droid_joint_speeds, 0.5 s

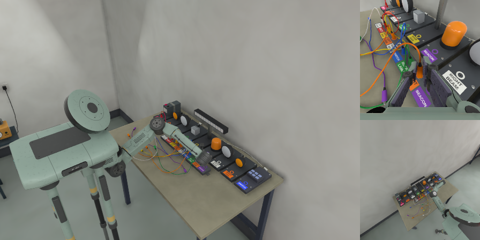R joints -5 117 107 92 -79 -112 48, 761 -181 96, 45 66 -60, 82 -57 -1, 12. Torso joints 615. Base. Camera -169 -1246 1301, 49 68 -55, 81 -59 -1

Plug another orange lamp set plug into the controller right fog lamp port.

[-0.05, -0.05, 0.07, 0.05, 0.10, 0.05, -0.01, 1.00, 0.000, 0.000, 0.000, 0.000]
